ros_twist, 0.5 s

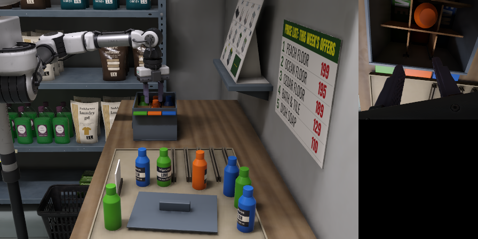R 612 317 165, 0 0 -100, 93 36 1, 42. Base. Camera 668 -1062 587, 3 94 -34, 100 -3 1

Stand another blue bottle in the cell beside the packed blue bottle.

twist: {linear: {x: -0.012, y: -0.227, z: 0.001}, angular: {x: -0.01, y: -0.01, z: -0.57}}
gripper: {position: 0.042}
cmd_vel: {linear: {x: 0.000, y: 0.000}, angular: {z: 0.000}}
